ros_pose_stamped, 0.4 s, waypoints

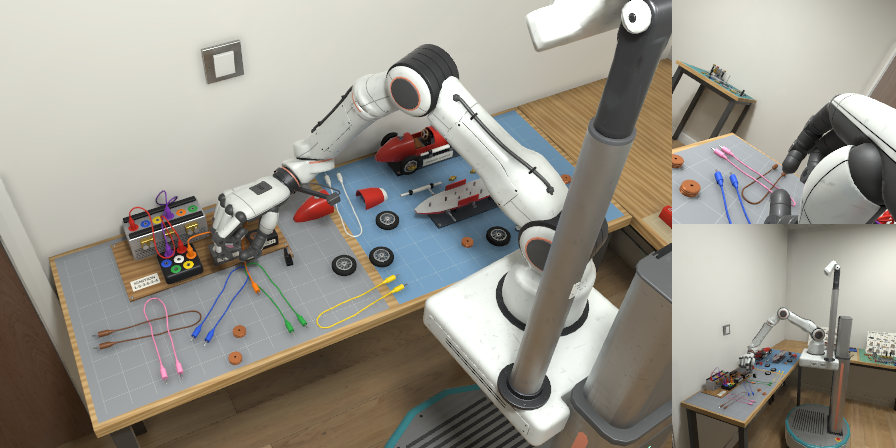R 533 419 102, -19 58 -79, -7 79 60, 10, tips 24 44 155, 25 89 157, 9 61 105, -14 57 94, -30 55 85. Base. Camera -434 764 1269, 58 -36 -73, -54 -84 -1
pose: {position: {x: 0.5329, y: 0.4194, z: 0.1017}, orientation: {x: 0.061, y: -0.944, z: -0.315, w: 0.078}}
gripper: {position: 0.0096}
thumb: {thumb_x: 0.0243, thumb_y: 0.0443, thumb_z: 0.1547}
index: {index_x: 0.0247, index_y: 0.0893, index_z: 0.1566}
middle: {middle_x: 0.0088, middle_y: 0.0612, middle_z: 0.1051}
ring: {ring_x: -0.0140, ring_y: 0.0570, ring_z: 0.0939}
little: {little_x: -0.0301, little_y: 0.0553, little_z: 0.0848}
base: {forward: 0.0000, left: 0.0000, turn_left: 0.000}

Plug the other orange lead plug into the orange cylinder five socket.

pose: {position: {x: 0.5196, y: 0.4063, z: 0.0976}, orientation: {x: 0.166, y: -0.962, z: -0.141, w: 0.167}}
gripper: {position: 0.0092}
thumb: {thumb_x: 0.0243, thumb_y: 0.0444, thumb_z: 0.1547}
index: {index_x: 0.0244, index_y: 0.0886, index_z: 0.1563}
middle: {middle_x: 0.0084, middle_y: 0.0615, middle_z: 0.1048}
ring: {ring_x: -0.0141, ring_y: 0.0570, ring_z: 0.0939}
little: {little_x: -0.0297, little_y: 0.0554, little_z: 0.0849}
base: {forward: 0.0000, left: 0.0002, turn_left: 0.000}
